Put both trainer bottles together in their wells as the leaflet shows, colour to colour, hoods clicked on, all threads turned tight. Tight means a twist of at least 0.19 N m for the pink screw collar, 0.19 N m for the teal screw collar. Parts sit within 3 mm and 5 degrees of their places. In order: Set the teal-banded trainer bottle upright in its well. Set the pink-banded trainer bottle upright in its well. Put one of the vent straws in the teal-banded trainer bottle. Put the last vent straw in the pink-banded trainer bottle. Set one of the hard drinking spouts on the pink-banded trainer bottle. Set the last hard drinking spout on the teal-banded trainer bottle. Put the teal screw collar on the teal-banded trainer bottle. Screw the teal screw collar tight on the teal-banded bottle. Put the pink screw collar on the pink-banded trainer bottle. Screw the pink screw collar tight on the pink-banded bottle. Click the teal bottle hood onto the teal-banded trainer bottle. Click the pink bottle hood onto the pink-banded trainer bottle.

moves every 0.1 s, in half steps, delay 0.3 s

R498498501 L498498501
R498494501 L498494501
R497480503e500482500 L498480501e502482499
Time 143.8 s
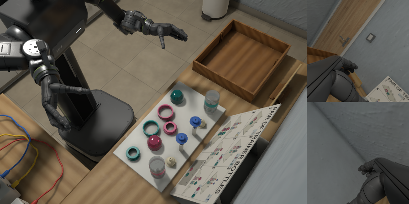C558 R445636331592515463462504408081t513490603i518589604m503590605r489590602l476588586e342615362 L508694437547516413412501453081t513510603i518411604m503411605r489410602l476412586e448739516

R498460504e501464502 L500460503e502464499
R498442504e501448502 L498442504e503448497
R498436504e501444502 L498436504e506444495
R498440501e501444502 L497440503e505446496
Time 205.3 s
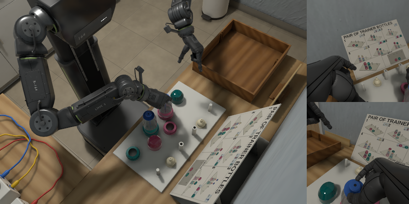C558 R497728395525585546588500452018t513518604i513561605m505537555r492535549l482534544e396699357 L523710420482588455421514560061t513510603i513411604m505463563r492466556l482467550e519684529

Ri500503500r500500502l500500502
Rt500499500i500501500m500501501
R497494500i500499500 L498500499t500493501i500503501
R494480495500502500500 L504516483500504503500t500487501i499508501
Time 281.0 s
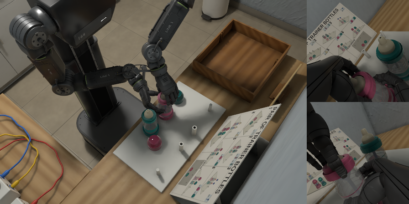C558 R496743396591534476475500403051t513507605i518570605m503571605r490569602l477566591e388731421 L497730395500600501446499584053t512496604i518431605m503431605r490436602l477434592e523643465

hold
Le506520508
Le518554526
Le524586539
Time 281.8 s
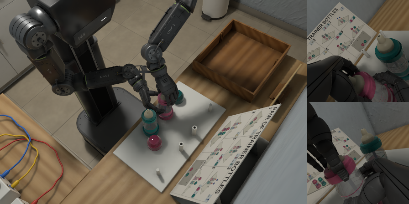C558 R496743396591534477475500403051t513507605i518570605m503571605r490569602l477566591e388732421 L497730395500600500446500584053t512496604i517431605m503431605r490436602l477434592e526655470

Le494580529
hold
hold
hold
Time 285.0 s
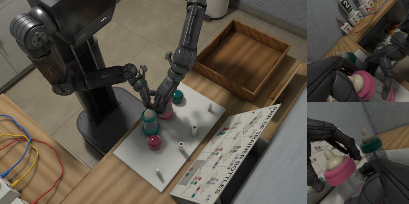C558 R496743396591534476475500403051t512507605i518570605m504571605r490569602l477566591e388731421 L497731396502600501554498584072t513503604i517419605m503419605r489418602l477421590e529660479

L498496499497386500500
L501496496496384499500
L502496494497394497500e486544467
L501496496497412497500e484524454
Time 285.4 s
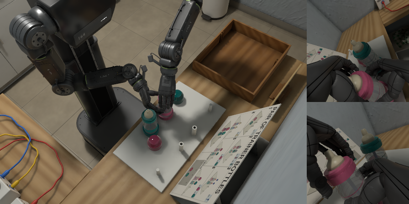C558 R496743396591534476475500403051t512507605i518570605m504571605r490569602l477566591e388731421 L496730396500600502494498600072t513503604i517419605m503419605r489418602l477421590e529662482

L500496497498438499500
hold
hold
Lt500498500i500501500m501501500r500501500l500499500
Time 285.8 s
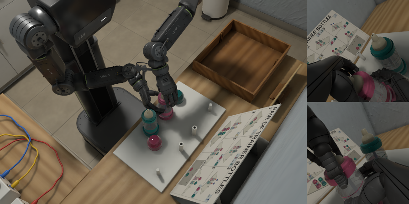C558 R496743396591534476475500403051t513507605i518570605m504571605r490569602l477566591e388732421 L497730395500600500450500587072t513503604i517419605m503419605r489418602l477421590e527668477

Lt500494500i500506500m501506500r500506500l500506502
hold
Lt499494500i500505500m500505500r500506500l500504501
Lt499494500i500505500m500505500r500506500l500505500
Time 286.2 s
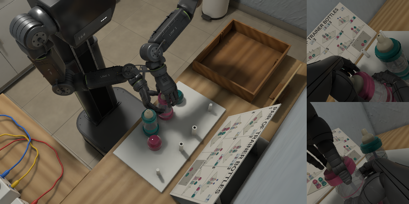C558 R496743396591534476475500403051t512507605i518570605m504571605r490569602l477566591e388732421 L497730395500600500446500584068t513501604i517421605m504420605r489420602l477422591e527669476

Lt500494500i500505500m500505500r500506500
Lt500499500i500505500m500505500r500505500l500504500
Li500501500m500500501r500505500l500504500
Lt500492500i500503500m500501500l500501500
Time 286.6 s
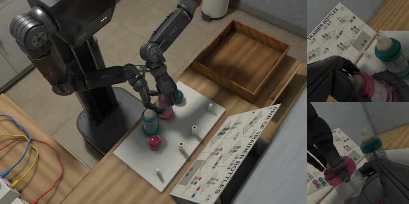C558 R496743396591534476475500403051t513507605i518570605m504571605r490569602l477566591e388732421 L497730395500600500446500584055t512495604i517427605m504427605r489428602l477430592e527669476

Lt501484499i500506500m500502500
Lt501479498i500509500m500505499
L499500502500512500500
L499500502500530500500t501480498i500512499m500507499r500502500l500501500
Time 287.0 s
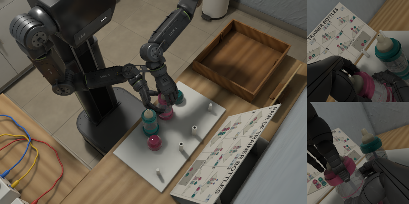C558 R496743396591534476475500403051t513507605i518570605m504571605r490569602l477566591e388732421 L497730395500600500446500584053t513494604i517428605m504427605r489433602l477432592e527669476

L499500502500560500500e512474529
L497502503501586498500t500481498
L497502503501606498500r500502500
L497502503502616501500
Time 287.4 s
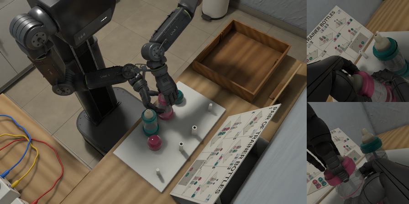C558 R496743396591534476475500403051t513507605i518570605m504571605r490569602l477566591e388732421 L496730395500600500459500591052t513493604i518429605m503428605r489433602l477432592e528667478

L499500502499606502500
L502500501499586502500
L503500500497568500500
L501500498500560500500
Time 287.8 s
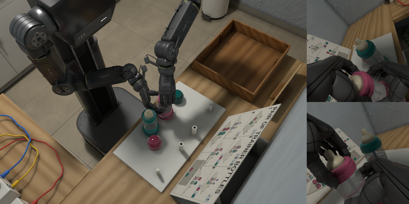C558 R496743396591534476475500403051t513507605i518570605m503571605r490569602l477566591e388732421 L496730396500600501528499596052t513493604i518429605m503428605r489434602l477433592e529657481

L500500500500570500500t498480498
L499500502502590501500
L499500502502606501500e483560459
L497502500502616501500
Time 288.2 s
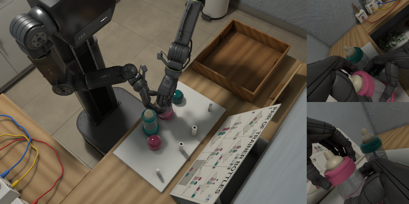C558 R496743396591534476475500403051t513507605i518570605m503571605r490569602l477566591e388732421 L497730396501600500562499578052t514493604i518429605m503428605r489434602l477433592e529657479

L497500500500606503500
L497500500500588500500t497481498i499511500r501502500
L497500500500558500500t499491500i500505500m500503500r500501500e478508452
L496500502501528498500t501500500i501500500m500499500r499500500
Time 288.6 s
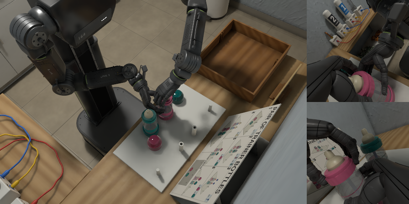C558 R496743396591534476475500403051t513507605i518570605m503571605r490569602l477566591e388732421 L497730396500600500595500533052t514493605i518429605m503428605r489434602l477433592e526666472

L497500503501506498500t500501500i500499500r500499500l500499500
L499500502501492498500t499501500i500498500m500498500r500498500l500498500
L499500502500482500500t499501500i500498500m500498500r500497500l500497500
L497498500500468500500t499503500i500497500m500496500r500496500l500496500
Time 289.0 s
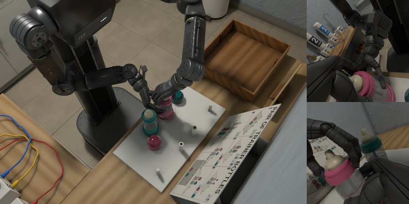C558 R496743396591534476475500403051t513507605i518570605m503571605r490569602l477566591e388732421 L497730396500600500600500509056t515495605i518427605m503427605r489434602l477432592e523667466

L496498502500446500500t499508500i500492500m500492500r500486500l500490498
L496498502500420500500t499507500l500490498e524480555
L499500502500398500500t499504500i499495500m500496500
L499500502500388500500l500497499
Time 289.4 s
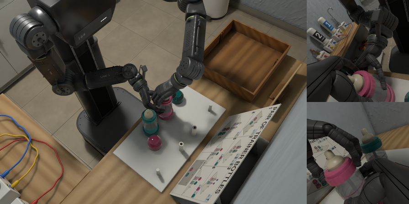C558 R496743396591534477475500403051t513507605i518570605m503571605r490569602l477566591e388732421 L497730396500600500597500525063t514499605i518424605m503423605r489428602l477427592e525667470

Re503500500 L497498500499398502500l500498499e514432530
L494496500497416500500
L494496500499432502500
L494498500499440502500e497456492
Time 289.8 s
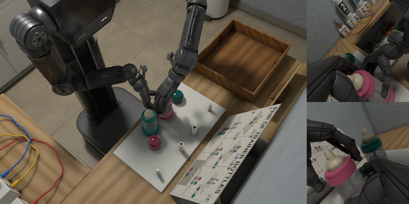C558 R496743396591534476475500403051t513507605i518570605m504571605r490569602l477566591e388732421 L497731396501600501565499576071t513503605i517419605m503419605r489419602l477419590e529659479

L493500502502432501500e505518515
Re502502501 L494500500500414500500e506556521
L498498499498394499500
L502494494496384499500
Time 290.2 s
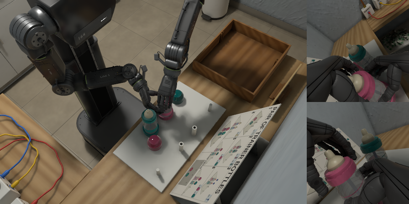C558 R496743396591534477475500403051t513507605i518570605m504571605r490569602l477566591e388732421 L496731396500600502525498597071t513503605i517419605m503419605r489419602l477420590e529651478

L502496494496394499500e488556474
L501496496497412497500
L498498499498440499500
hold
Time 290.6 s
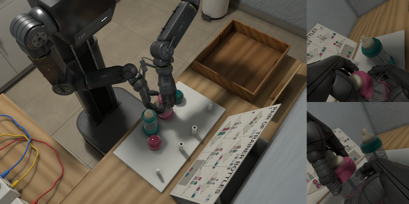C558 R496743396591534476475500403051t513507605i518570605m504571605r490569602l477566591e388732422 L496731396499600501470499595071t513503605i517419605m503419605r489419602l477420590e528663479

L499500502501488498500
Lm500501500r500501500l500501500
Lt500496500i500504500m500505500r500505500l500505502
L497498500500500500500l500506502
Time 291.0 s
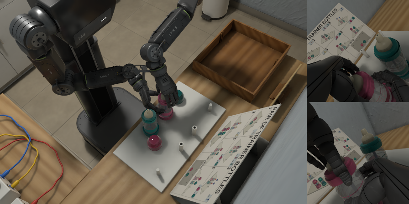C558 R496743396591534477475500403051t513507605i518570605m504571605r490569602l477566591e388732422 L497730395500600500446500584071t513503605i517419605m503419605r489419602l477420590e527666475

Lt500496500i500504500m500505500r500505500l499505501
Lt500496500i500504500m500505500r500505500l500505500
Rt503541488m500487498r501494500 Lt499496500i500504500m500505500r500505500l500504500
L499500502t499496500i500504500m500505500r500505500l500504500
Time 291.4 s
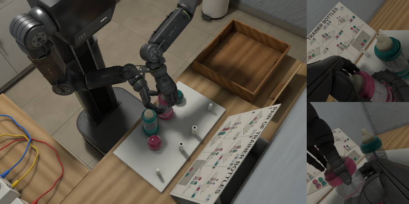C558 R496743396591534477475500403051t513507605i518570605m504571605r490569602l477566591e388732422 L497730395500600500446500584063t513499605i517422605m503424605r489423602l477427592e527666475

Lt500496500i500504500m500505500r500505500l500504500
Lt500501500i500504500m499500500r500505500l500504500
Li500504500m500499500r500505500l500504500
Lt500499500i501500500m500501500r500502500l500498500
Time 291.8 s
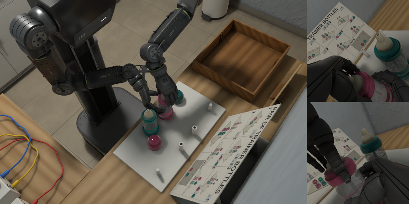C558 R496743396591534476475500403051t513507605i518570605m503571605r490569602l477566591e388732422 L497730395500600500446500584055t513496605i517428605m503428605r489430602l477433592e527666475

Lt500490500i500503500m500503500
Lt501483499i500507499m500505499
Lt501481498i500510499m500506499
hold
L497498500500512500500t500482498i499511499m500508499r500502500l500502500
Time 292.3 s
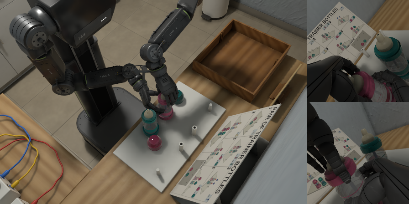C558 R496743396591534476475500403051t513507605i518570605m503571605r490569602l477566591e388732422 L497730395500600500446500584053t513494605i518429605m503428605r489433602l477432592e527666475

L497498500500530500500
L499500502500558500500e512474529
L497500503500586500500
L497500503500606500500m501508499r501502500
Re501498498 L496500505502616501500e504420501
